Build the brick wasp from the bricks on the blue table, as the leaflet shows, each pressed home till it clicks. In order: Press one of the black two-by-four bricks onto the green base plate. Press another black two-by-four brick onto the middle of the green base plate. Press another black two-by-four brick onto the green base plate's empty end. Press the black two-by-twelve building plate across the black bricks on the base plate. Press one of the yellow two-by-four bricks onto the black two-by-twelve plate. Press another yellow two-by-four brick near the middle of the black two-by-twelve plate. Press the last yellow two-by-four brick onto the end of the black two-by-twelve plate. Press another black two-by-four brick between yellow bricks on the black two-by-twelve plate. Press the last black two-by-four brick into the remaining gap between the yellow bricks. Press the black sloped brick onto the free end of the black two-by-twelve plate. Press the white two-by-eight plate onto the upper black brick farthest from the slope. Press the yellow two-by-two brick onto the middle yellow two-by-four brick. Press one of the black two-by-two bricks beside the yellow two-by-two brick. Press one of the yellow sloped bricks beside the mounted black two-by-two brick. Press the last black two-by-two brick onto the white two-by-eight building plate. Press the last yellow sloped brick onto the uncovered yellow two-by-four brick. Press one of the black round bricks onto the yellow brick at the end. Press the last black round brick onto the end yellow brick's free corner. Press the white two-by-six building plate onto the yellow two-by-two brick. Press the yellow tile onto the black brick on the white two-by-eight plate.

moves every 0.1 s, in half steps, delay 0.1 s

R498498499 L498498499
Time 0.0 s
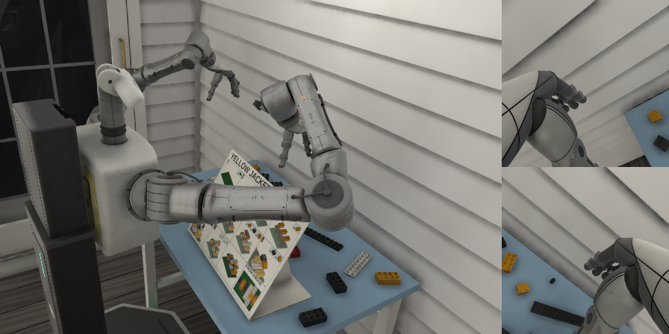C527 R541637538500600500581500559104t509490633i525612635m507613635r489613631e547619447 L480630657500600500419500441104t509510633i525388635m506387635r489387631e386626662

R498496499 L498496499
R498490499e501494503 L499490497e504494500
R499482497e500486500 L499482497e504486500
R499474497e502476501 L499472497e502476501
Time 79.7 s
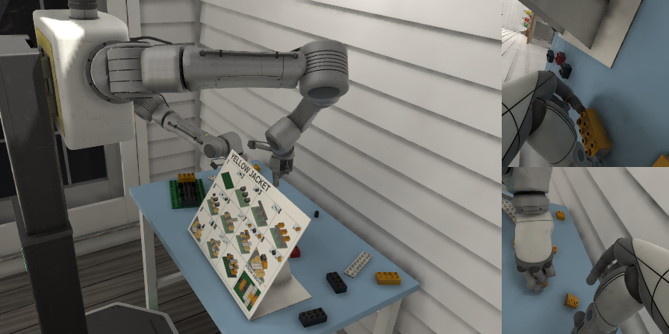C527 R530665552500600500524500597026t515521622i517580624m507547580r489543571e538552468 L517700577547587515471500596042t512489634i516408636m507453580r489456571e410632626

Lt500501500i500499500
L498496499t500488499i501513499m500500499r500500499
L498480499501498498500t502473496i503528496m500500496r500500497
L496458498501494498500t503461491i504538491
L492434499500484500500t503462491m500500497r500500497
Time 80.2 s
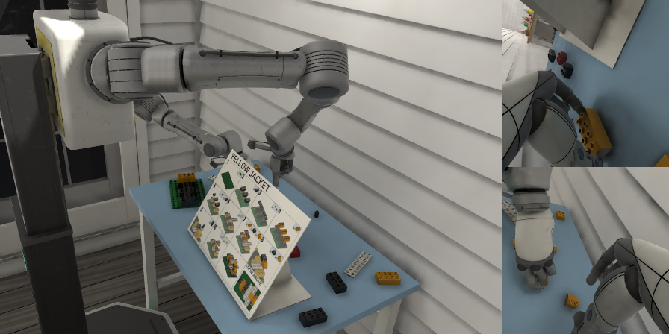C527 R530665552500600500524500597026t515521622i517580624m507547580r489543571e538552468 L517698577548586515470500595037t513486634i517412636m507453578r489456569e410632627

L484418498500472500500t503461490i503538490m500500497r500500497
L463412500500460500500t503461490m500500497r500500497
L442416504500450500500t504461490m500500497r500500497
L422434511501442498500t503461490m500500497r500499497
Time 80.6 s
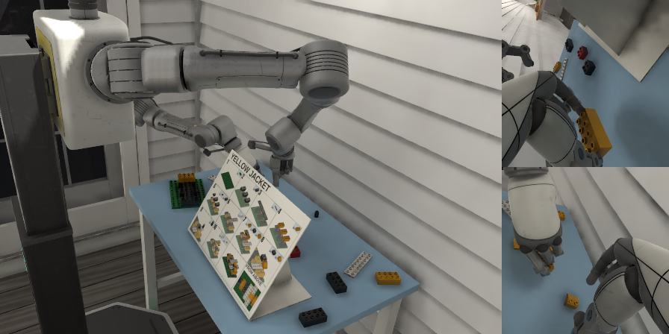C527 R530665552500600500524500597026t515521622i517580624m507547580r489543571e538552468 L511682578543587525450500587036t513485634i516412635m507453574r489456565e402636625

L408454514501438498500t503461490m500500497r500499497
L401476515501436498500t503461490m500500497r500499497e404562407
L401490515502436501500t503461490m500500497r500499498e408556397
L399500515502436501500t503461490m500499498
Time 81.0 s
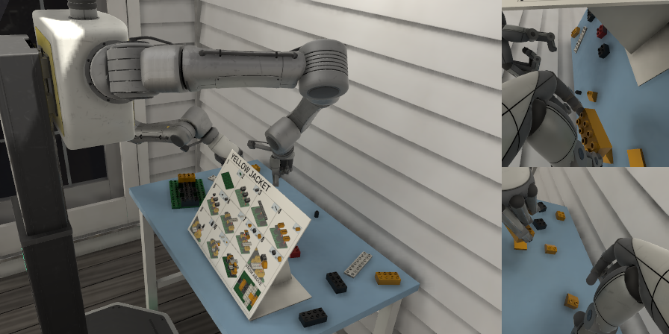C527 R530665552500600500524500597026t515521622i517580624m507547580r489543571e538552469 L493674581530587540418501558036t513485634i516412635m507453570r489455561e383648611

L399502515502438501500t503461490m500499498r499498499
L398504517502438501500t503461490
L396510516502438501500t503461490
L401522515504442502500t503461490
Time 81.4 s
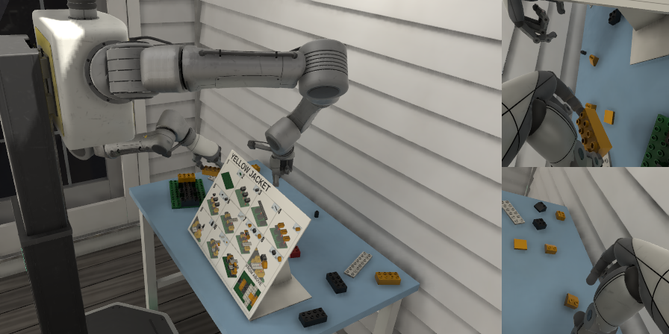C527 R530665552500600500524500597026t515521622i517580624m507547580r489543571e538552469 L471674585510587548402501518037t513485634i516412635m507452568r489453560e365656590

L410534513504450502500t503461490
L433548511502460501500t503461490
L456554508502470501500t503461490e470496464
L477552504501482503500t502461490
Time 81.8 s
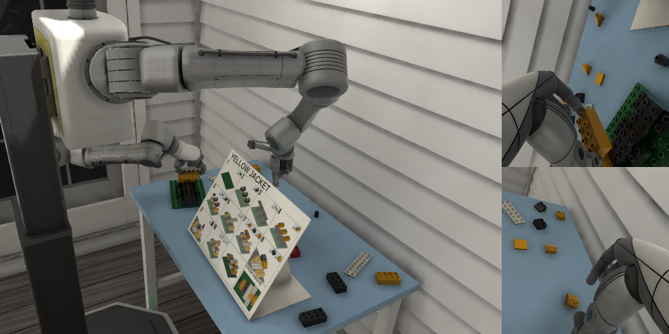C527 R530665552500600500524500597026t515521622i517580624m507547580r489543571e538552469 L455682588493587549401501485037t513485634i516412635m507452568r488453560e351656574

L491542501501490503500t502461490
L498526499t502461490
L499510497t502461489
Lt502461489
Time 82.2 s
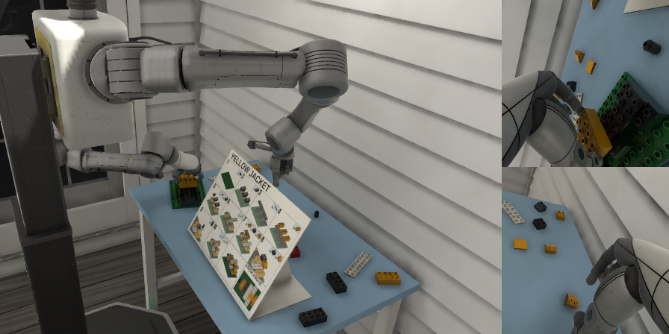C527 R530665552500600500524500597026t515521622i517580624m507547580r489543571e538552469 L453689588489586549402500479037t513485634i516412635m507452568r488453560e349655571

Lt502461490
Lt502462490
Lt502462490
L497500501t502462490
L497502501t502462490
L499506502498500499500t502461490
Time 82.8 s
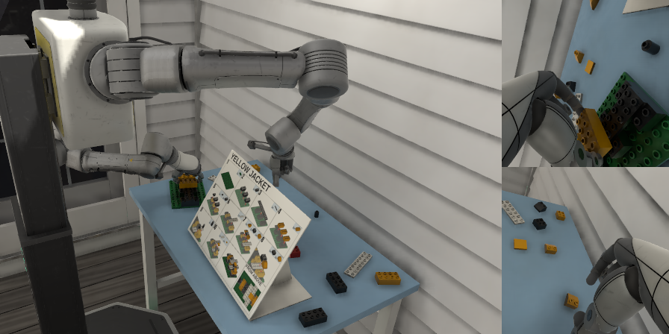C527 R530665552500600500524500597026t515521622i517580624m507547580r489543571e538552469 L453689588489586549402500479037t513485634i516412635m507452568r488453560e349655571

L499508502t502461490
L497508501t501462490
L497506501t501462490
L498504499t501462490
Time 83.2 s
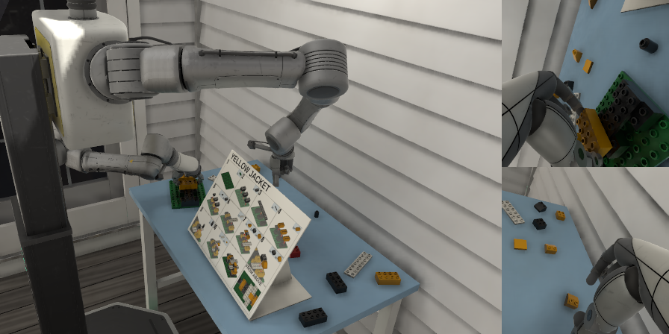C527 R530665552500600500524500597026t515521622i517580624m507547580r489543571e538552469 L453691588489587548402500479037t513485634i516412635m507452568r488453560e349655571

L496502498t501461490
L495502496t501461490
L497502497t501462490
L501502498t501462490
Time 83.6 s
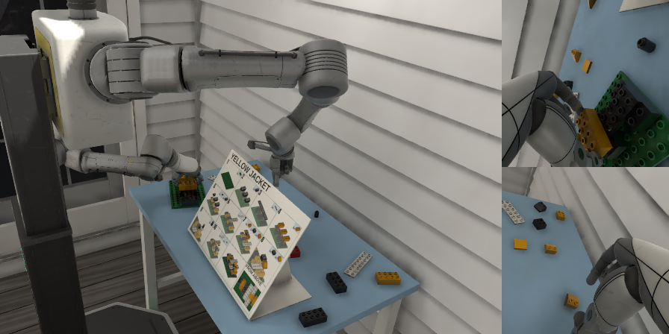C527 R530665552500600500524500597026t515521622i517580624m507547580r489543571e538552469 L453692588489587549402500479037t513485634i515412635m507452568r488453560e348655571

L500504500t501462490
L497508501t501461489
L497516501t501461489
L497522501t501461489
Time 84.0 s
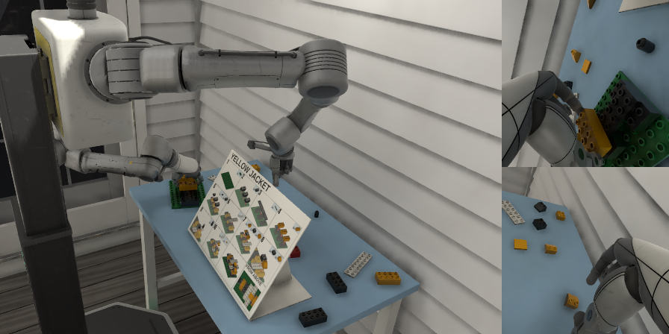C527 R530665552500600500524500597026t515521622i517580624m507547580r489543571e538552469 L453692588490587549402500479037t513485634i515412635m507452568r488453560e348655571

L497518501t501461490
Lt504461490
L497510501t503461490
L497504501t503461490
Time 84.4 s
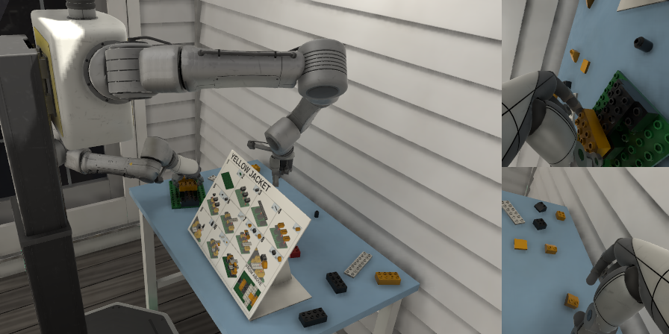C527 R530665552500600500524500597026t515521622i517580624m507547580r489543571e538552469 L453693588490587549402500479037t513485634i514412635m507452568r488453560e349655571

Lt503461490
Lt504461490
Lt504461490
Lt504461490
Lt504461490
Rt499498503i500504504m499500505 Lt504461490
Rt497489509i502515510m499502522 Lt504461490
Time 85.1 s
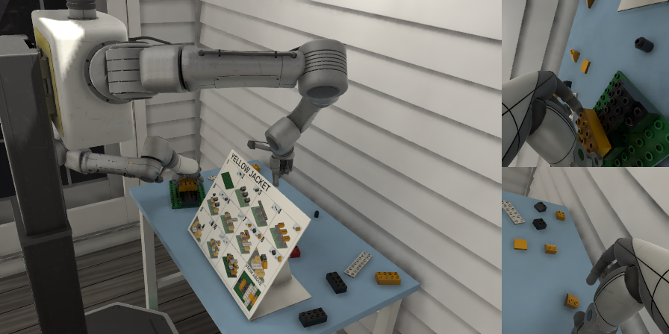C527 R530665552500600500524500597026t515521622i517580624m507547580r489543571e538552469 L453693588489587549402500479037t513485634i515412635m507452568r488453560e348655571

Rt495478511i506525511m498524544 Lt504461490
Rt495475507i506522507m500558547 Lt504461490
Rt497480501i506515501m501560530 Lt504461490
Ri504507499 Lt504461490
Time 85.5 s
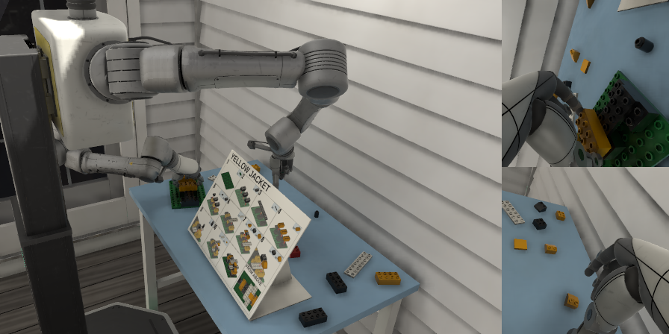C527 R530665552500600500524500597071t510501634i521606636m505571626r489543571e538552469 L453693588489587549402500479037t513485634i515412635m507452568r488453560e348655571

Rm501516500 Lt504461490
Lt504461490
R501500498t501505501i501499500m500498500 L497504501t503470494i504529494
R514502486500504500500t501508501i500495500m500495500 L497502501t500490499i501510499
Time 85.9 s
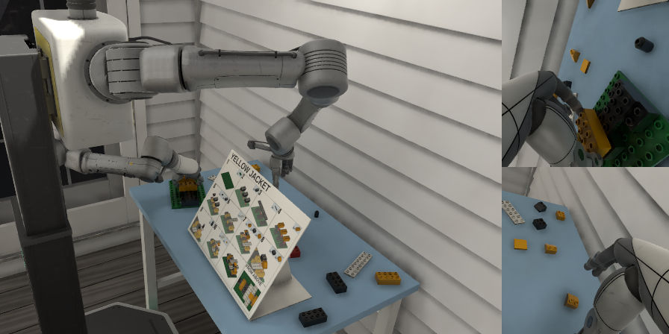C527 R530665552500600500524500597104t509490633i525612635m507612635r489543571e538552469 L453693588489587549402500479037t513485634i515412635m507452568r488453560e348655571

R530506474500510500500i500495500m500495500 L497500501t500501500i500499500
R550512458500516500500i500495500m500495500 L497498501
R563516446500522500500t500503500i500498500m500498500 L497492501
R572518435500528500500t500512501i500494501m500494500r500500498 L497476501t500501500i500500501
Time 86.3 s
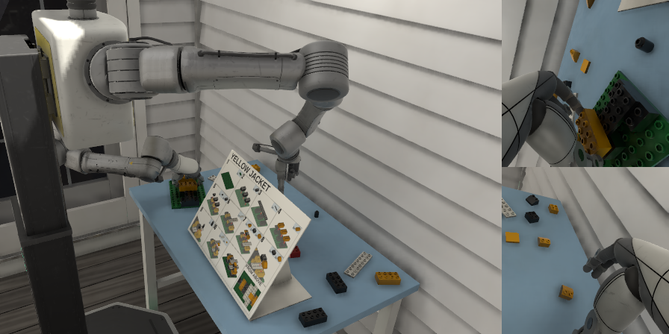C527 R536666547500600500530500595092t510498634i525606635m507606635r489543571e538553465 L453693588489587548402500479040t512488634i515410635m507452568r488453560e348655571

R578520430500534500500t500501500i500499500m500499500r500501500 L496458505498500499500t500502500i500498500
R582520428501538498500t500497500i500499500r500500501 L492446525496500500500t499506500i500494500m500501504r500501503e504498523
R583520430501538498500m500501500r500500501 L486444550492500499500t499506500i501494500m500501506r501503507e497496544
R581520434501540498500 L479452578488500497500i501497500m500500506r501503507
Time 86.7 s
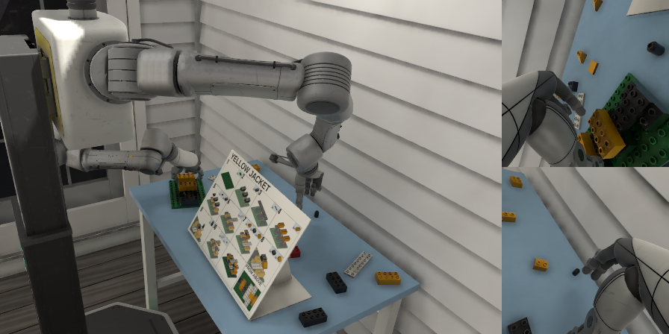C527 R552671533500600500551500586085t511502634i525603636m507603635r489544571e537557453 L452686590489588547402500479044t512490634i515408635m507452568r488453561e349655572

R578520437498540499500 L473462597484500496500m500500507r500502507
R576518436498540499500 L469468606482500497500m500500506
R574516435501540498500 L469472606480500496500m500500505r500500503
R578518432501540498500 L471476607481500494500
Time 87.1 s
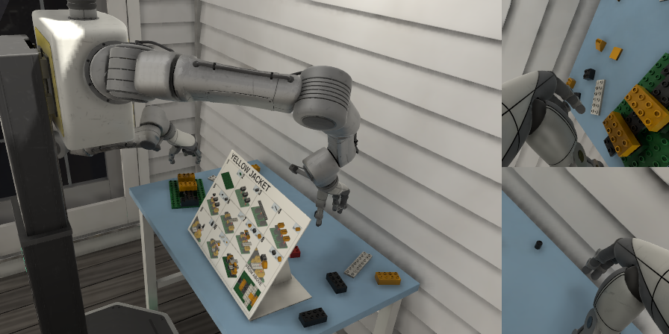C527 R569675520499600500573501569088t510499634i525603635m507603635r489544571e535561446 L448677608491592537402499479049t511494634i516405635m507453577r489457570e344652586

R579518433501540498500 L470478609481500494500m500500501
R580520431499538497500 L470478609478500495500
R582520432499538497500e502518512 L470478609478498495500
R580520431500536500500 L471478607479498493500
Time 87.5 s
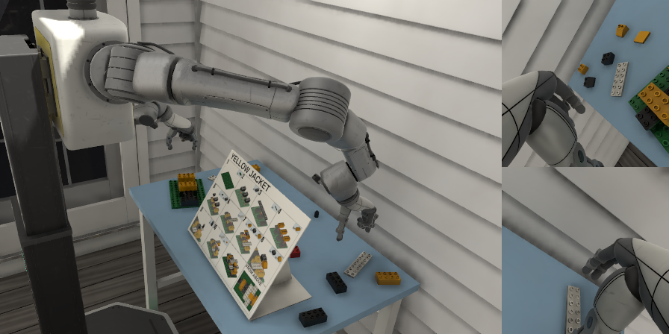C527 R585679506500600500589500546088t510499634i525603635m507603635r489544571e534565442 L442673629495597523402499480049t511494634i516405635m507453580r489456571e336643603

R578518437500532500500 L470478604481500494500
R569518442499526497500 L471478603483500495500
R557516450499520497500 L471478596484500496500
R538520466501512498500 L476480585486500497500
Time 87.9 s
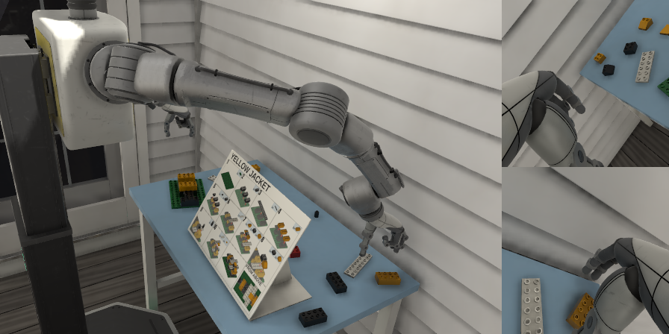C527 R601684492499600500597501524088t510499634i525603635m507603635r489544571e535569446 L437669651498600509402500479049t511494634i516405635m507453580r489456571e329630618

R521524481501506498500 L479484571490500498500
R507518492 L484488556493498497500
R502508496 L486490544494498498500
L490494524498500499500
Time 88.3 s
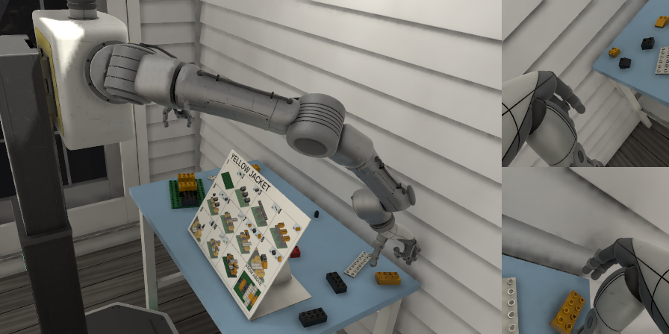C527 R607688487500600500598500518088t510499634i525603635m507603635r489544571e534575447 L433666666500600501402500479049t511494634i516405635m507453580r489456571e327620627

L495498507
hold
hold
hold
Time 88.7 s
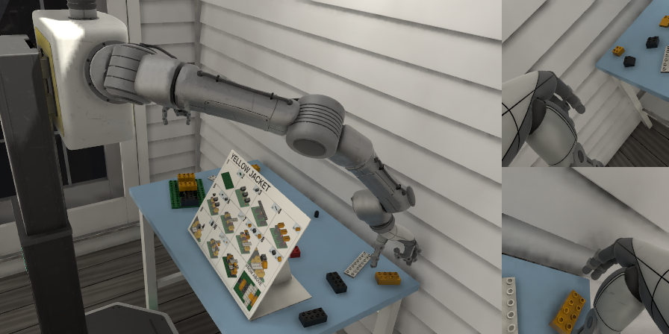C527 R608688487500600500598500518088t510499634i525603635m507603635r489544571e534575448 L432665669500600500402500479049t511494634i516405635m507453580r489456571e327618629

hold
L499500497
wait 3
R498516495t500502500i500497500m500496500
R497532492t501503500i500495500m500495500
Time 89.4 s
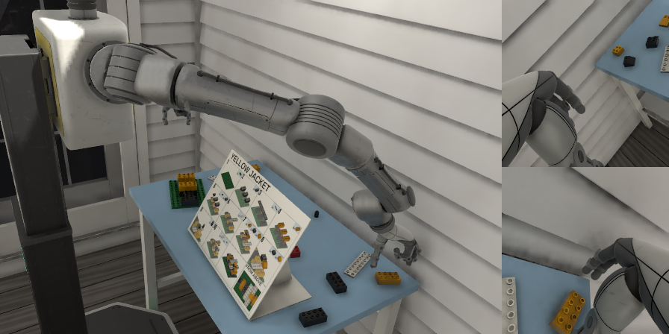C527 R608688487500600500598500518088t510499634i525603635m507603635r489544571e534575448 L432665669500600500402500479049t511494634i516405635m507453580r489456571e327619629

R497544492m500495500
R498542495t501503500i500495500m500495500
R497536497t501503500i500495500m500495500
R499524497t501503500i500495500m500495500
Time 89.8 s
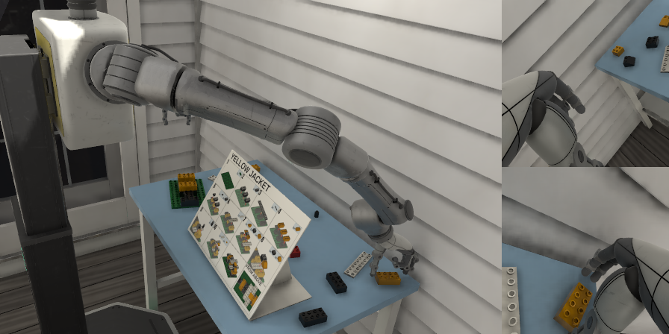C527 R608696486500600500598500518079t511502634i525598635m506597635r489544571e533583449 L432665669500600500402500479049t511494634i516405635m507453580r489456571e327619629

R498512499500498500500t501503500i500495500m500495500
Rt501503500i500495500m500495500
Rt501504500i500495500m500495500
Rt501504500i500495500m500495500
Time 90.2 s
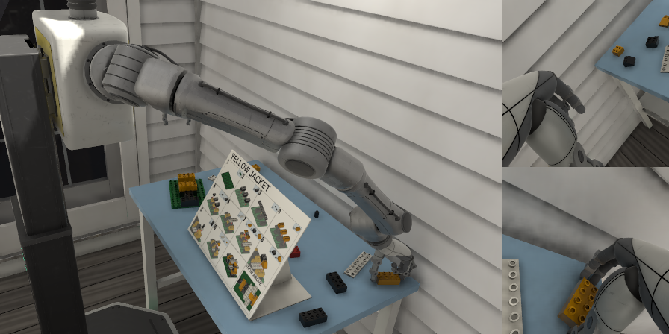C527 R608700486500600500598500519069t511506634i525591635m506591635r489544571e532588449 L432665669500600500402500479049t511494634i516405635m507453580r489456571e327619629

Rt501504500i500495500m500495500
Rt500499500i501500500m500495500
R496498498i500501500m500499500
R496494498t501515499i499493499m500495499r500500499
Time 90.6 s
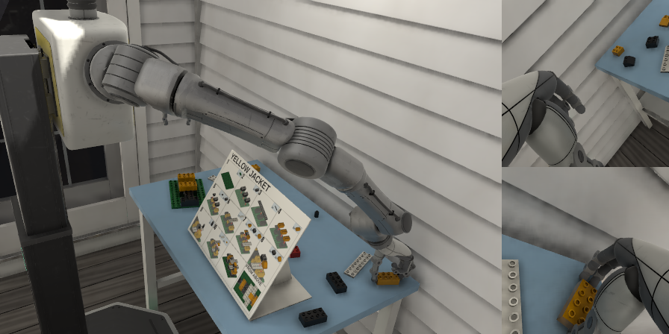C527 R608700486500600500598500519063t511507634i526588636m506585635r489544571e532588449 L432665669500600500402500479049t511494634i516405635m507453580r489456571e327619629

R495476502t502532496i499486498m500489497r500500497
R492452503500502500500t503541492i498480497m500482495r500500497
R487428505t503539492r500500497
R482412508503504499500t503540491i498478496m499479494r500500497
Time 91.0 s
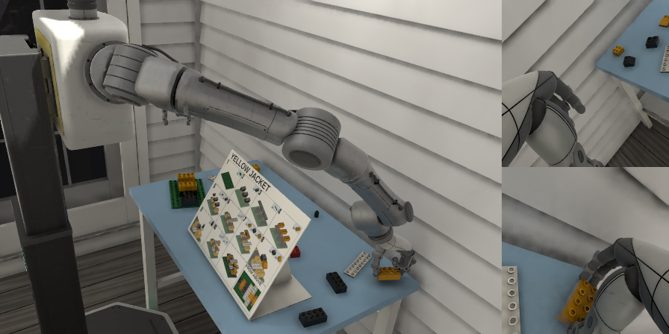C527 R607694486500600500598500518059t512511634i526587635m507585635r489544568e533583449 L432665669500600500402500479049t511494634i516405635m507453580r489456571e327619629

R476396512503504499500t503540491r500500497
R471388512503504499500t503540491r500500497
R475384509501502498500t503541490r500501497
R483384504501500498500t503541490r500501497e487418462
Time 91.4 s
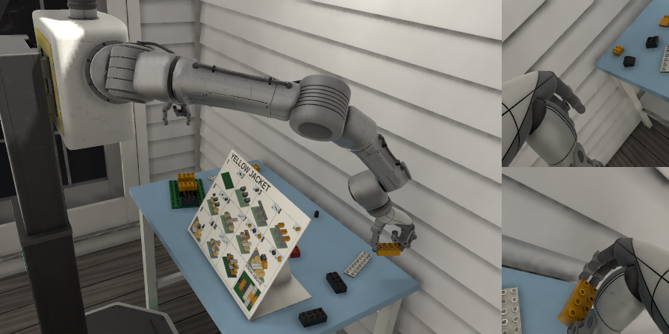C527 R603674489502600502599498516058t512511634i526586635m506584635r489544565e534564442 L432665669500600500402500479049t511494634i516405635m507453580r489456571e327618629

R493384501502498496500t503541490r500501497e485422468
R496384498500496496500t503540490r500501498
R491384501500496496500t503540490r500501498
R482386508500496494500t503540491r500501499
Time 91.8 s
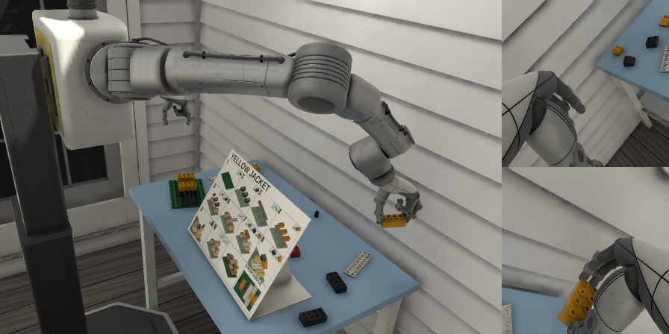C527 R603650489506600503598494517058t512511634i526586635m506585635r489545561e531548434 L432665669500600500402500479049t511494634i516405635m507453580r489456571e327619629

R459404522500496494500t503540491r500501499
R434424535502496494500t503540491
R415452549502496496500t503541491
R406474556502498496500t503541491
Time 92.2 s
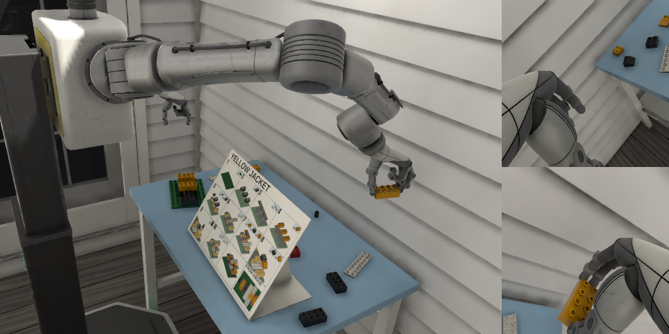C527 R593632494511599504597489520058t512511634i526586635m506584635r489546560e525537426 L432665669500600500402500479049t511494634i516405635m507453580r489456571e327618629

R403486562503500499500t503541491e506490518
R402490564504502502500t503541491
R402488564506504502500t503541491
R402484564506504502500t503541491
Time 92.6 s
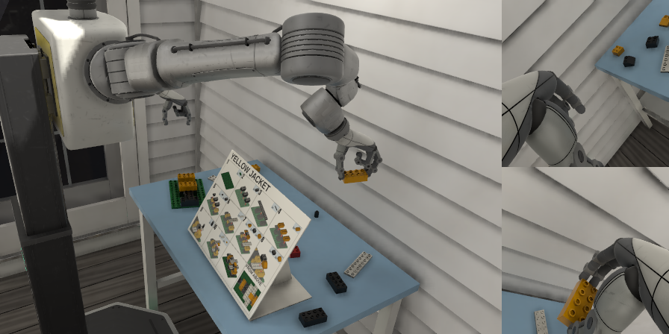C527 R574629507512599506597487519058t512511634i526586635m506584635r489546560e525534427 L432665669500600500402500479049t511494634i516405635m507453580r489456571e327619629

R403482562506504502500t503541491
R404482560505502504500t503541491e520494551
R404486560504500506500t503541491e521492560
R402488559504498506500t503541491
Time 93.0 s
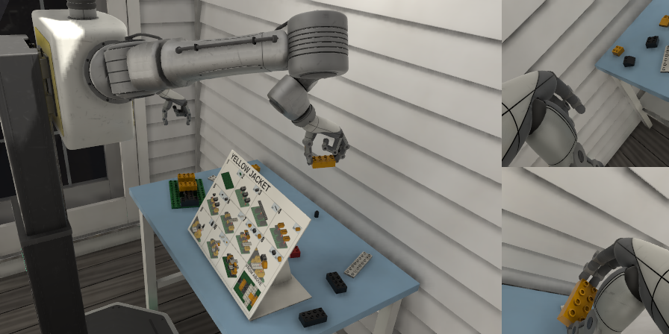C527 R555626520510599510598488516058t512511634i526586635m506584635r489546560e528534435 L432665669500600500402500479049t511494634i516405635m507453580r489456571e327618629

R401492557504496506500t502541491
R401494552501494507500t502541491
R399498551501492507500t502541491
R398500549501490507500t502541491
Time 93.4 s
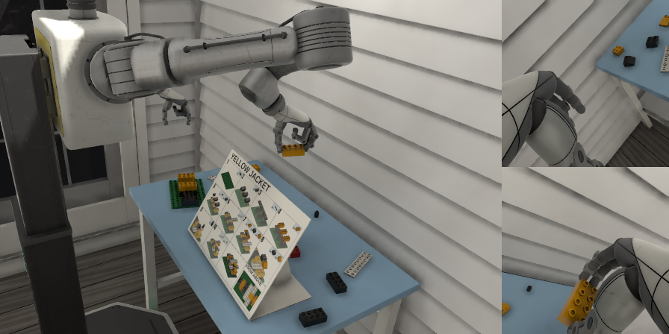C527 R534624532506599512598492519058t512511634i526586635m506584635r489546560e532534448 L432665669500600500402500479049t511494634i516405635m507453580r489456571e327619629

R398502549501488509500t502541491e514506586
R398502549501486509500t502541491e510506591
R398504549501486509500t502541491e507510594
R399504547501486509500t502541491e502516596
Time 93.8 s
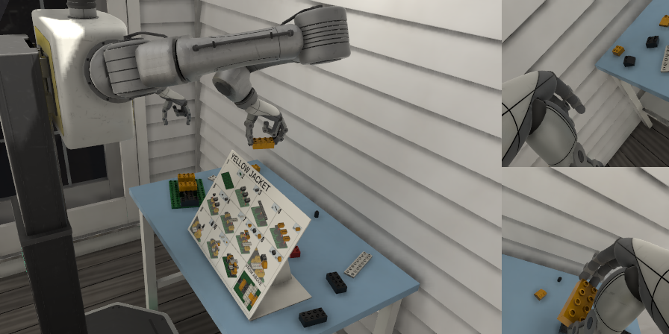C527 R513625543500599513596496527058t512511634i526586635m506584635r489546560e535535466 L432665669500600500402500479049t511494634i516405635m507453580r489456571e327618629

R399502547501486509500t502541491e492516605
R399502547499486508500t502541491
R398500549499488508500t502541491
R398498549499490508500t502541490
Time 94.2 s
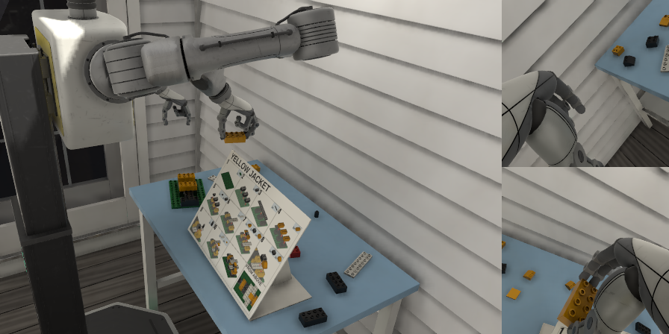C527 R492625553493599512593502536058t512511634i526586635m506584635r489546560e534538488 L432666669500600500402500479049t511494634i516405635m507453580r489456571e327618629

R399500551498492506500t502540490
R401506550498494506500t502540491
R404524549498494504500t502540491
R413542544498496504500t502540491
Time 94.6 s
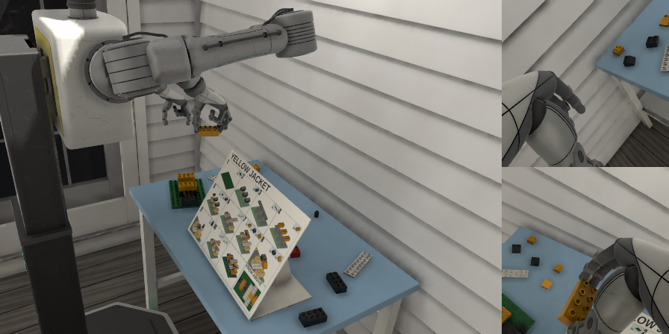C527 R471626564489599510591506540058t512511634i526586635m506584635r489546560e526543512 L432666669500600500402500479049t511494634i516405635m507453580r489456571e327618629

R432568535497498503500t502540491
R454588522497500503500t502540491
R474604511497500501500t502540491
R488610504498502499500t502540491
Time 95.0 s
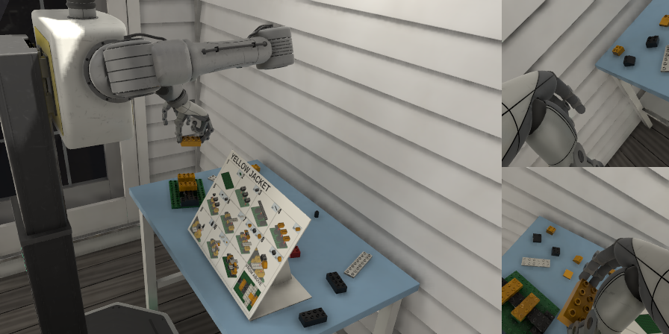C527 R458642571487599507591509541058t512511634i526586635m506584635r489546560e516556530 L432666669500600500402500479049t511494634i516405635m507453580r489456571e327619629

R495612502497508497500t502540491
R494612504496512494500t502540491
R493608506494518489500t502540491
R493602508493520486500t501540491
